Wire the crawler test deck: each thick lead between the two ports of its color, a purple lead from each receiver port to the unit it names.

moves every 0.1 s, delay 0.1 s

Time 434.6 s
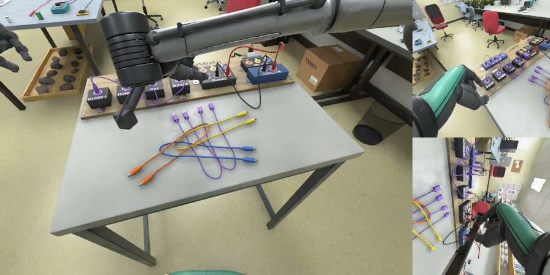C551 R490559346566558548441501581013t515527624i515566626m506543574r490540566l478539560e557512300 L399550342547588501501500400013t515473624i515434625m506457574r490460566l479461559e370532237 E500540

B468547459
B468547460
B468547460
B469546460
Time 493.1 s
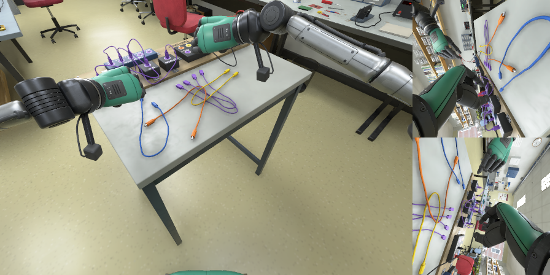C551 R492564384474557578404495472013t515527624i515568626m507544574r490540566l479539560e583546293 L444580354471558576408506460013t515473625i515434626m507457574r490460566l478461560e373545253 E500540

L499499503501500500500e500499501
hold
hold
hold
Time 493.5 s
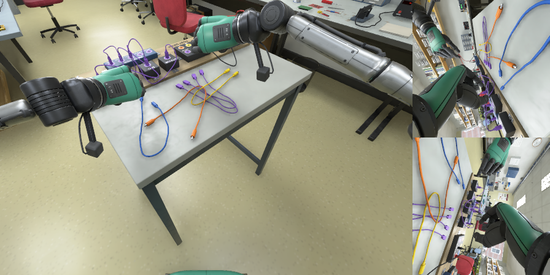C551 R492564384474557578404495472013t515527624i515568626m507544574r490540566l479539560e583546293 L443581356470556577408505461013t515473625i515434626m507457574r490460566l478461560e373545254 E500540

R495504498500499500500 L500502503
R490509495500497500500 L500505507500501500500
R484516493500492500500 L499510511500502500500
R481518492500487500500 L498512515500503500500
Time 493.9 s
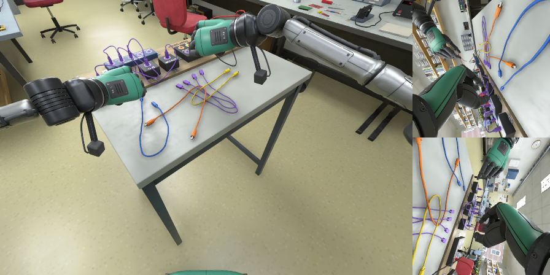C551 R489566383472557578405495470013t515527624i515568626m507544574r490540566l479539560e582547293 L443582358471556577408505462013t515473625i515434626m507457574r490460566l478461560e374545254 E500540

R479521491500483500500 L498516518500505499500
R479521491500481500500 L499518521500506499500
R480523491500481500500 L498519522500506500500
R480524491500482500500 L499517521500506500500
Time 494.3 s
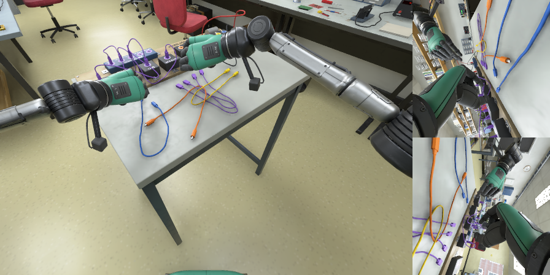C551 R480574379455557569415495448013t515528624i515568626m507544574r490540566l479539560e575554295 L443588365476557579406506468013t515473625i515434626m507457574r490460566l478461560e376547258 E500540

R483527493500486500500 L499515518
R487527494500491500500 L500512515
R493523497500495500500 L501509511
R497516498 L500506507
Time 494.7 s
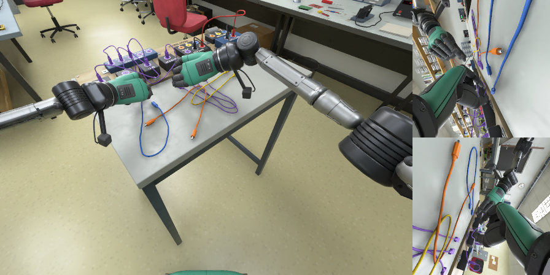C551 R474585376443556560425494434013t515528624i515568626m507544574r490540566l479539560e565559296 L442594372480557580404506471013t515473625i515434626m507457574r490460566l478461560e379549262 E500540

R500508499 L500504503
R500503500
R500500500
hold
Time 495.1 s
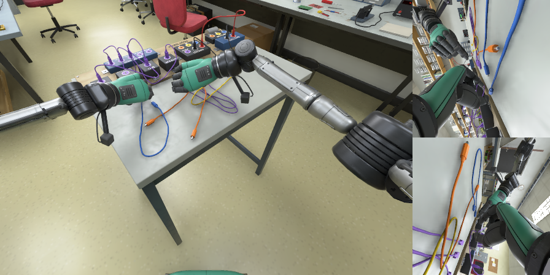C551 R473588376443556559426494434013t515528624i515568626m507544574r490540566l479539560e563560295 L442596374480557580404506471013t515473625i515434626m507457574r490460566l478461560e380550264 E500540

hold
L498503502500501500500t500498500i500502500
L497506504500502501500
L496510504500502501500
L498511502
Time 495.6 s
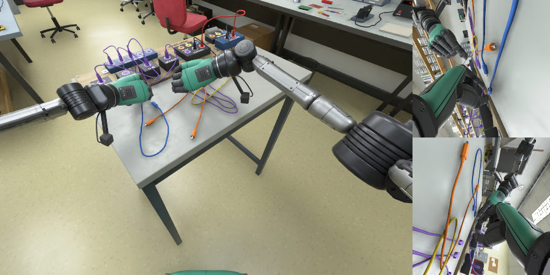C551 R473588376443556559425494434013t515528624i515568626m507544574r490540566l479539560e563560295 L442597374480556580404506472012t515472625i515435626m507457574r490460566l478461560e380550264 E500540

L499511500
L501508500
hold
L500503500
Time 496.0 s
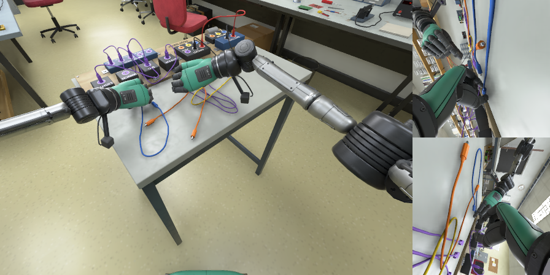C551 R473588376443556559425494434013t515528624i515568626m507544574r490540566l479539560e563560295 L441601375481556580404505474010t513471625i515435626m507457574r490460566l478461560e381551265 E500540

hold
Lt503499499i500499499
Lt504499499
L500502499t503494500i501506500
L501502496t502496500i500504500
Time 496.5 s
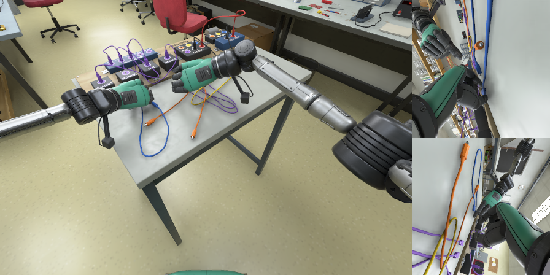C551 R473588376443556560425494434013t515528624i515568626m507544574r490540566l479539560e563560295 L441601375481556581404505474011t513472624i515435625m507457574r490460566l478461560e381551265 E500540

L501502495t502495500i500505500
Lt502495500i501507500
hold
Lt501496500i501508499
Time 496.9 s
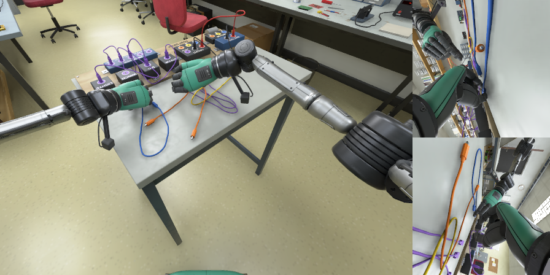C551 R473588376443556559425494434013t515528624i515568626m507544574r490540566l479539560e563560295 L442601374481556581404505474003t514466624i515439627m507457574r490460566l478461560e380552264 E500540

L499503499499500500500t501495500i501510499
Lt501497499i501507498
Lt502491497i502513496m500500498r500500499l500500498
Lt503485494i504519492m500500497r500500497
